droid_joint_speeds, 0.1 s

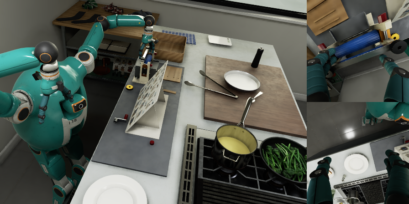R joints 4 143 42 93 -31 107 127, 277 -265 405, 0 0 -100, 0 100 0, 126, tips 0 -75 146, 12 74 147, -12 74 147. L joints 85 129 -79 86 -71 97 -124, 210 670 198, 0 1 -100, -21 -98 -1, 106, tips 0 62 146, 12 -61 147, -12 -61 147. Torso joints 485. Base. Camera 870 -828 1078, -27 73 -62, 90 42 10

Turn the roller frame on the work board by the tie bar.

[0.00, -0.01, 0.00, 0.00, 0.00, 0.00, 0.00, 0.00, 0.000, 0.000, 0.000, 0.000, 0.000, 0.000, 0.000, 0.000, 0.000, -0.06, 0.01, -0.03, 0.05, 0.03, -0.09, 0.40, 0.16, 0.000, 0.000, 0.000, 0.000, 0.000, 0.000, 0.000, 0.000, 0.000, 0.000, 0.000, 0.000, 0.00]
